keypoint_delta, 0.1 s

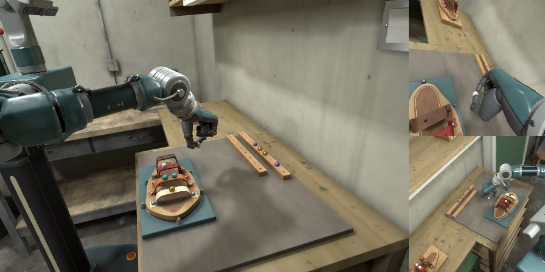R -40 307 612, 2 100 0, 52 -1 85, 3, tips 18 33 107, 18 57 108, 6 45 63, -10 43 56, -22 42 51. Base. Camera 415, -3 41 91, 100 8 0

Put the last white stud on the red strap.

R464491465502500504495500497t500505497i501494497m500500500r500501500l501500500 B500500500
